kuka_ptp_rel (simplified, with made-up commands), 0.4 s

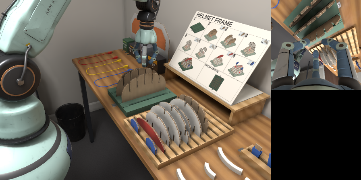R joints -20 31 90 -3 56 87, 486 179 175, -6 -3 -100, 43 -91 0, 38, tips 0 -28 146, 23 13 147, -23 13 146. Torso joints 291. Base. Camera 34 -594 587, 39 75 -53, 88 -47 -1

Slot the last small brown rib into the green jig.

PTP_REL {A1 5.42, A2 4.92, A3 -8.18, A4 -6.24, A5 9.87, A6 -23.78}
GRIP(37.5)
